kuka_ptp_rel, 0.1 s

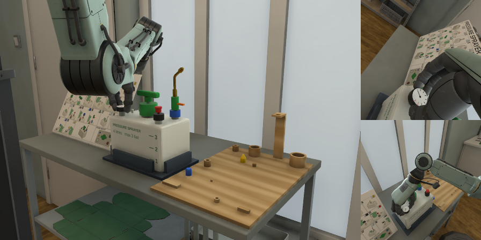R joints -82 11 97 30 -85 -51, 37 522 182, 0 2 -100, -73 68 1, 29, tips 19 32 148, 31 80 150, 8 79 150, -13 51 68. Torso joints 813. Base. Camera 301 -458 385, -7 97 -24, 100 7 -1

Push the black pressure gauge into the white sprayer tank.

PTP_REL {A1 -0.02, A2 0.00, A3 -0.21, A4 0.00, A5 0.18, A6 -0.09}
GRIP(12.4)
SET_thumb({thumb_x 0.2, thumb_y 1.6, thumb_z -0.9})
